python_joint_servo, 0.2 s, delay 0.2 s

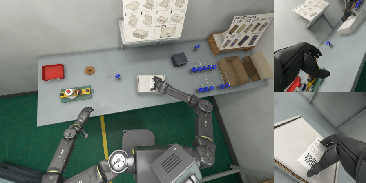R joints 69 28 -90 87 38 -62 68, 597 -75 98, -1 0 -100, 100 7 -1, 81, tips 13 -11 103, 18 89 104, 3 91 105, -11 90 102, -23 86 87. L joints 73 120 -106 124 -19 15 89, 336 424 193, 35 -15 -93, -86 35 -38, 50, tips 13 -8 105, 17 -71 105, 3 -71 105, -10 -71 102, -23 -73 92. Torso joints 881. Base. Camera 217 186 1133, 29 -10 -95, -3 -100 9
right.servo_j([1.202, 0.492, -1.566, 1.513, 0.656, -1.075, 1.193])
right.gripper.move(0.081)
right.move_thumb(0.013, -0.011, 0.103)
right.move_index(0.018, 0.089, 0.104)
right.move_middle(0.003, 0.091, 0.105)
right.move_ring(-0.011, 0.090, 0.102)
right.move_little(-0.023, 0.086, 0.087)
left.servo_j([1.276, 2.096, -1.847, 2.162, -0.324, 0.260, 1.560])
left.gripper.move(0.050)
left.move_thumb(0.013, -0.008, 0.105)
left.move_index(0.017, -0.071, 0.105)
left.move_middle(0.003, -0.071, 0.105)
left.move_ring(-0.010, -0.071, 0.102)
left.move_little(-0.023, -0.073, 0.092)
torso.move(0.881)
base.move(0.000, 0.000, 0.000)

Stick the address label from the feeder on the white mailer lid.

right.servo_j([1.153, 0.487, -1.580, 1.506, 0.524, -1.037, 1.261])
right.move_index(0.018, 0.090, 0.104)
right.move_ring(-0.010, 0.090, 0.102)
right.move_little(-0.023, 0.087, 0.086)
left.servo_j([1.269, 2.090, -1.842, 2.160, -0.325, 0.256, 1.565])
left.move_middle(0.004, -0.071, 0.105)
left.move_little(-0.023, -0.073, 0.091)
